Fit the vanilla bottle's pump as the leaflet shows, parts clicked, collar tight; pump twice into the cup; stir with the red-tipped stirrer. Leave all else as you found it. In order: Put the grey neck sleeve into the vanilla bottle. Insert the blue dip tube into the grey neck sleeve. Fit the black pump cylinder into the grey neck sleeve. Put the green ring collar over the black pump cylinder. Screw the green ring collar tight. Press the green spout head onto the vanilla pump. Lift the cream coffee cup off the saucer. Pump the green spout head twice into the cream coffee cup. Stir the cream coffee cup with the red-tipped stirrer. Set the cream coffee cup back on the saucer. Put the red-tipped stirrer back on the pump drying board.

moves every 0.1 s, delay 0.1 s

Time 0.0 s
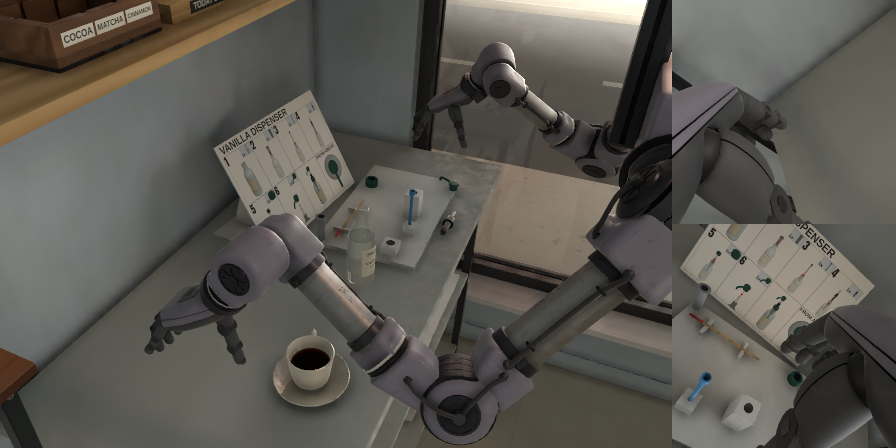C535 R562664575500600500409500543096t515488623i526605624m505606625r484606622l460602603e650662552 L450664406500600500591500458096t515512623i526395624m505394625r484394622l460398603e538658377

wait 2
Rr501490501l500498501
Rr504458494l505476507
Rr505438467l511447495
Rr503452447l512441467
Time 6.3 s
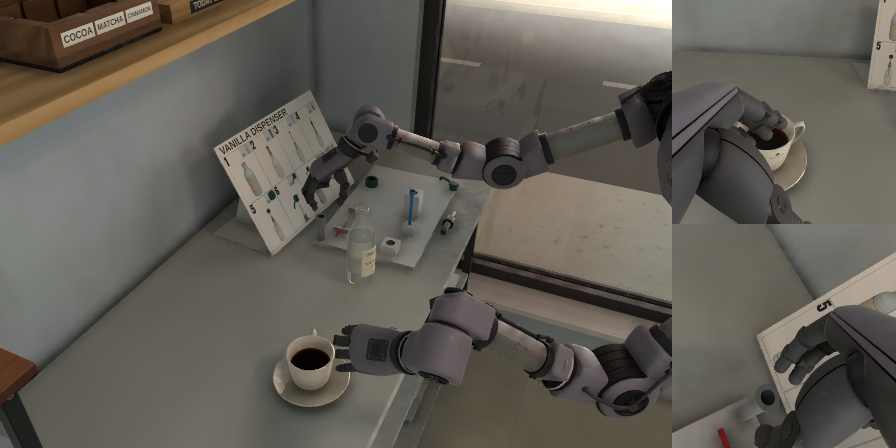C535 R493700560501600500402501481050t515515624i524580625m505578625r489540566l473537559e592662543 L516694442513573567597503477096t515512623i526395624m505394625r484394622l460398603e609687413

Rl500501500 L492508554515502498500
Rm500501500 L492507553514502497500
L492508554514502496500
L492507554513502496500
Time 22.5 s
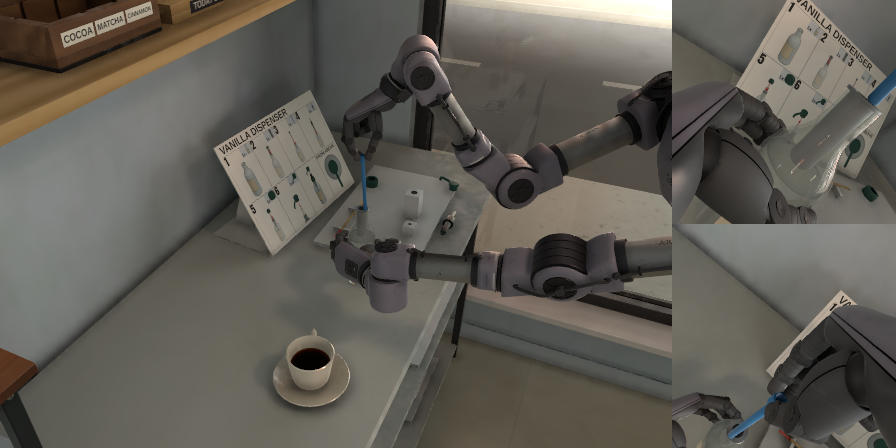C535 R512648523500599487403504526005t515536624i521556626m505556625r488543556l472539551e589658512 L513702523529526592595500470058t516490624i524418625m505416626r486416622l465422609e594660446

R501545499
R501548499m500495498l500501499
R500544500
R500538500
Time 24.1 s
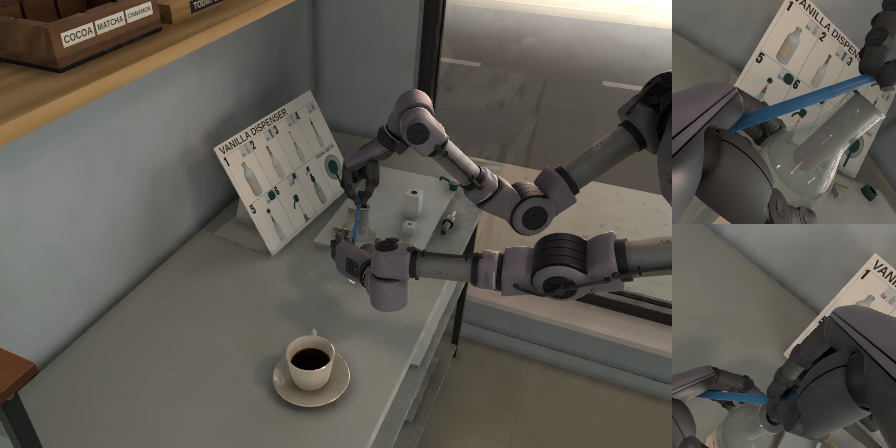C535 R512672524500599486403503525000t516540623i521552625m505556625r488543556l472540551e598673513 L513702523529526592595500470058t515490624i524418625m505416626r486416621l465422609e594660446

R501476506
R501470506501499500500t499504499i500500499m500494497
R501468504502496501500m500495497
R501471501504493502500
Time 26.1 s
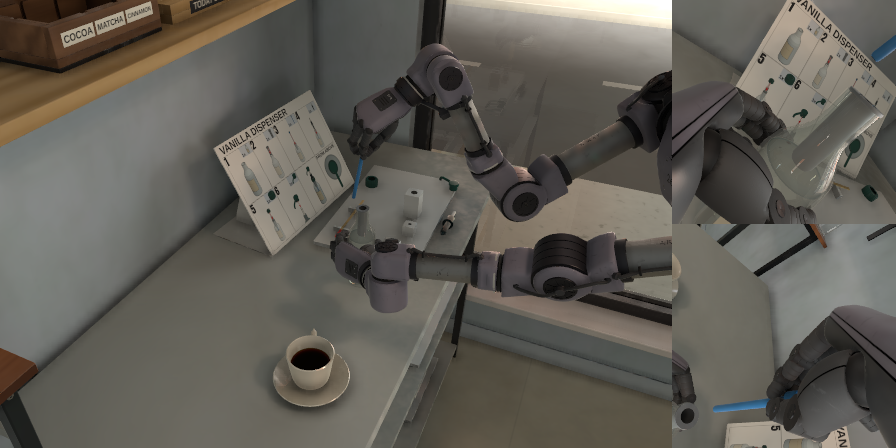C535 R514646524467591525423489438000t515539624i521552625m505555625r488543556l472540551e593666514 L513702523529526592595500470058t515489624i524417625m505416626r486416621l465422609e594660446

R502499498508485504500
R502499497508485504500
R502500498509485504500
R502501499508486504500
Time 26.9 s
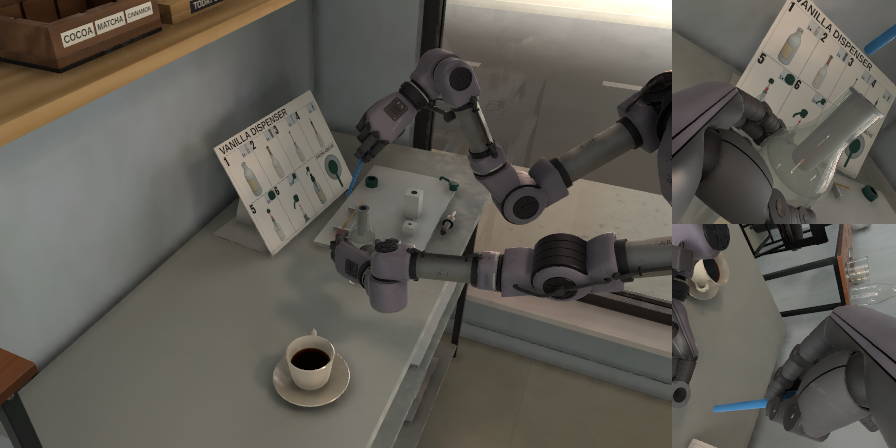C535 R515648523449581528450498413000t515539624i521552625m505555625r488543556l472540551e595669517 L513702523529526592595500470058t515489624i524417625m505416626r486416621l465422609e594660446

hold
hold
R499500500498505496500
R498501500496510492500
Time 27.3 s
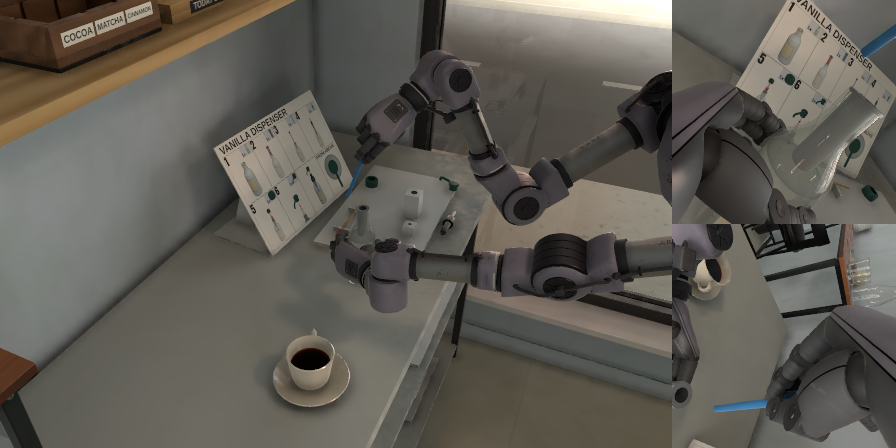C535 R515648523451583528448498415000t515539624i521552625m505555625r488543556l472540551e595669516 L513702523529526592595500470058t515489624i524417625m505416626r486416621l465422609e594660446

R498501499494513490500
R498501499494514490500 Lt502471495i500515498m500510498r499504500
R498501500495513490500
R498502500495513490500
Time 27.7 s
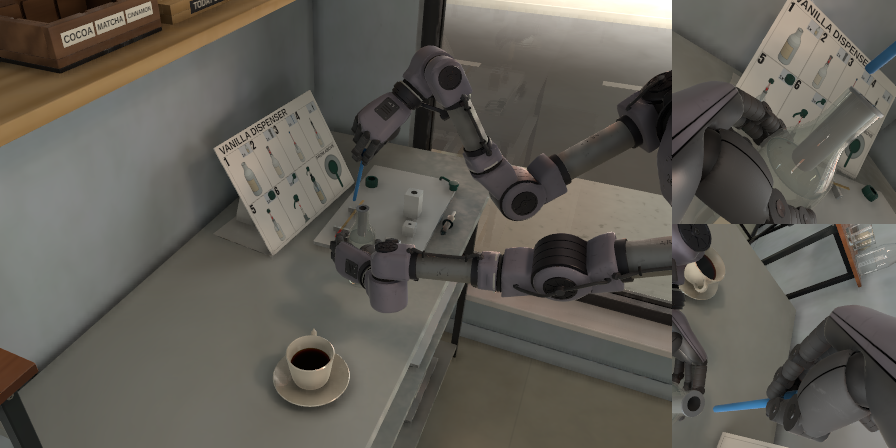C535 R514649523469591528433500426000t515539624i521552625m505555625r488543556l472540551e592664514 L513702523529526592595500470058t515489624i524418625m505416626r486416621l465422609e594660446

R498501500494513490500
R498501499495512491500
R499500500497508495500
hold
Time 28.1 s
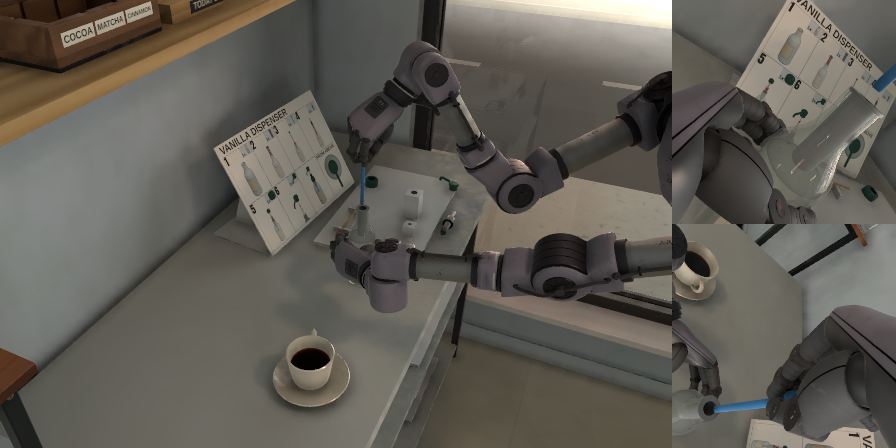C535 R514649523485595525422504438000t515539624i521552625m505555625r488543556l472540551e590660514 L513702523529526592595500470058t515490624i524418625m505416626r486416621l465422609e594660446

R500500500t498506498i500501500r500500501l500500501
Li500515498r499504500
R500501500 Li500515498r499504500
R500505500 Li500515498r499504500
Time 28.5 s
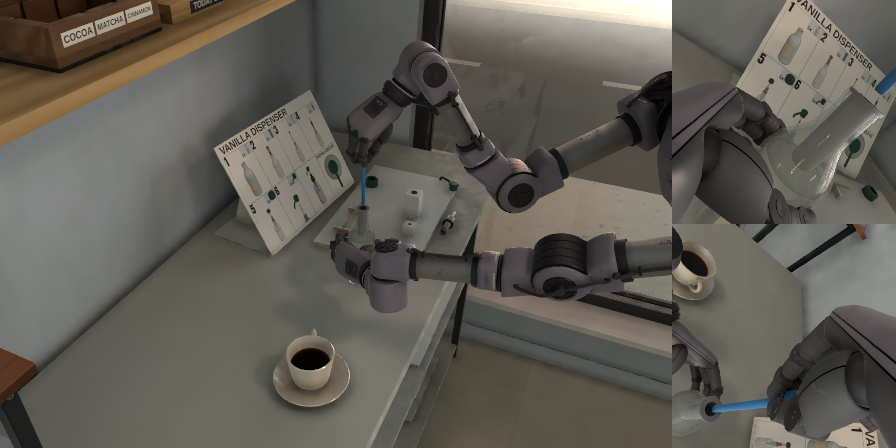C535 R514649523485595525422504438000t514539623i521552625m505555625r488543556l472540551e590660514 L513702523529526592595500470058t515490624i524418625m505416626r486416621l465422609e594660446

R500511499 Li500515498r499504500
R500520499 Li500515498r499504500
R500526500 Li500515498r499504500
R500530500 Li500515498r499504500
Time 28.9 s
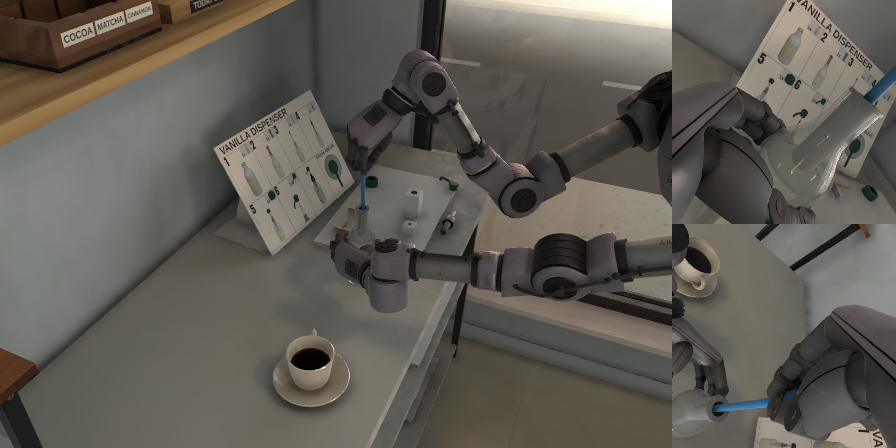C535 R514657522485596525422504438000t514539623i521552625m505555625r488543556l472540551e593665514 L513702523529526592595500470058t515489624i524418625m505416626r486416621l465422609e594660446

R500530500 Li500515498r499504500
R500528500 Li500515498r499504500
R500524500 Li500515498r499504500
R500522500 Li500515498r499504500
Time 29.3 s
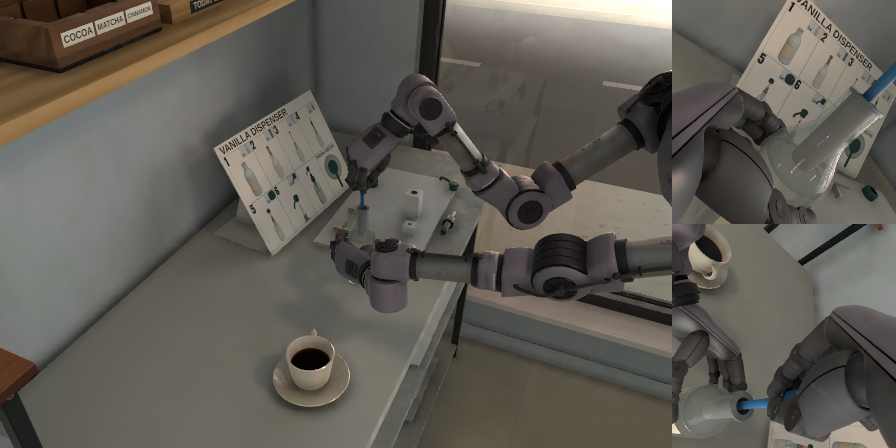C535 R514668523485595525422504438000t514539623i521552625m505555625r488543556l472540551e597671514 L513702523529526592595500470058t515490624i524418625m505416626r486416621l465422609e594660446

R500520499t500505498m500494497 Lt503471495i500515498r499504500
R501515500 Lt502469494i499517498m500511498l500503501
R500509500
R500504500
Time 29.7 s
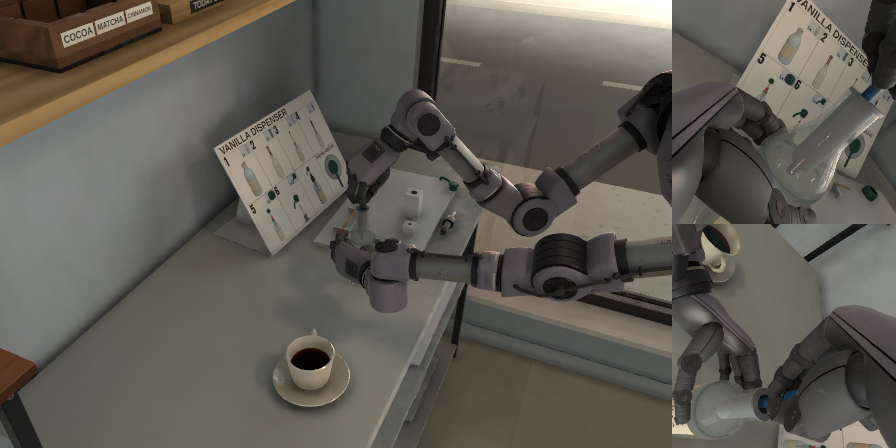C535 R514674522485595525422504438000t515539623i521552625m505555625r488543556l472540551e600675513 L513702523529526592595500470057t515489624i524418625m505416626r486416622l466423610e594660446

Ll500501500
R500500500
hold
Rt500504499m500496498
Rt500501500m500498499
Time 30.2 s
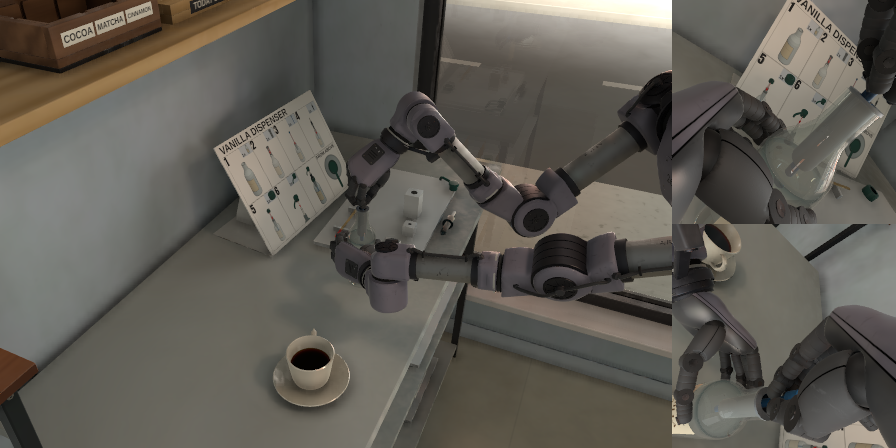C535 R514675522484595525422504438000t515539623i521552625m505555625r488543556l472540551e600675513 L513702523529526592595500470057t515489624i524418625m505416626r486416622l466423610e594660446

Rt500499500m500501500
Ri500501500
Rt500499500i500502500m500501500
Ri500502500m500501500
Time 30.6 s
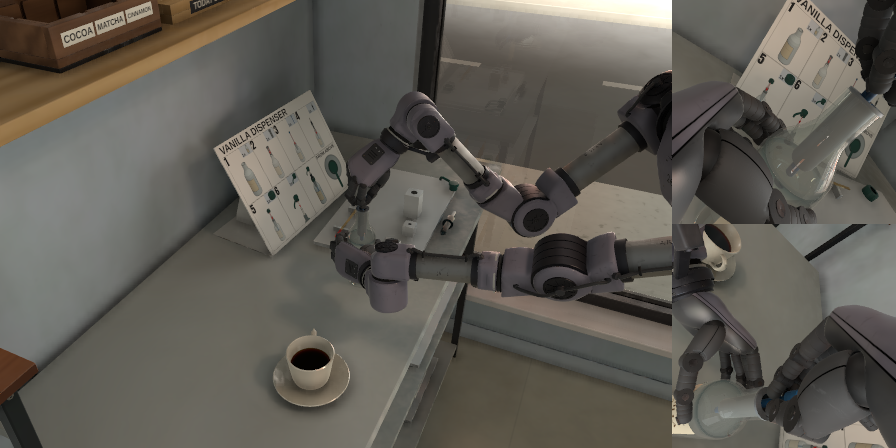C535 R514675522484595525422504438002t515538623i521553625m505557625r488543556l472540551e600675514 L513702523529526592595500470057t515489624i524418625m505416626r486416622l466423610e594660446

Rt500497500i500504500m500503500
hold
Rt500497500i500504500m500503500r500499502l500499502
Ri500504500r500499505l500499504
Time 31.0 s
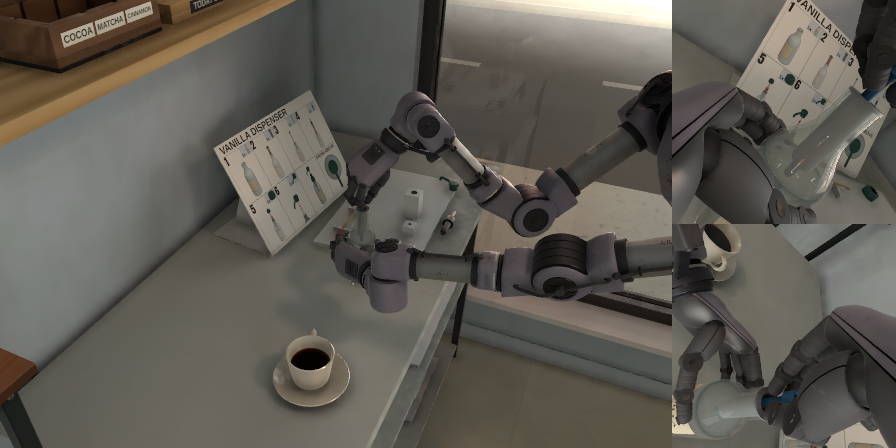C535 R514675522484595525422504438008t515535624i521557625m505559625r488543557l472540552e600675514 L513702523529526592595500470057t515489624i524418625m505416626r486416622l466423610e594660446

Rt500498501i500504501r500499505l500499504
Rr500499505l500499504
R500499500r500498504l500499504
Rr500498503l500499503
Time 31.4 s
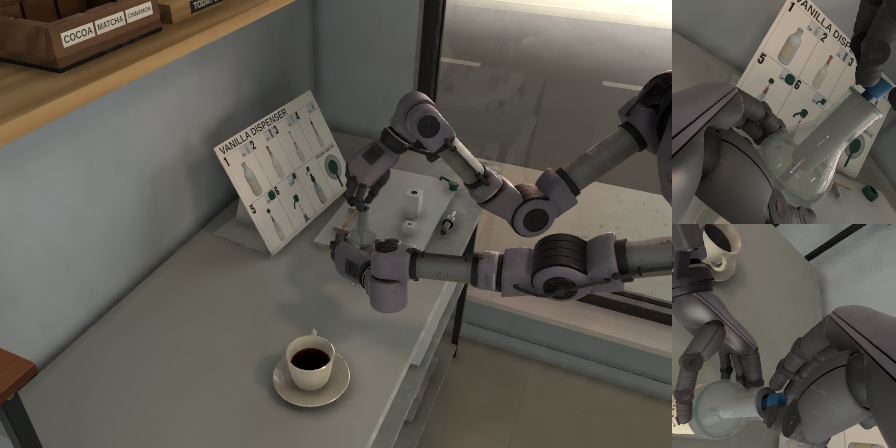C535 R514675522484595525422504438014t515533624i522561626m505561625r489541563l473539557e600675514 L513702523529526592595500470057t515489624i524418625m505416626r486416622l466423610e594660446

Rr500499502
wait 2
R502501500
R503502500
R503502500
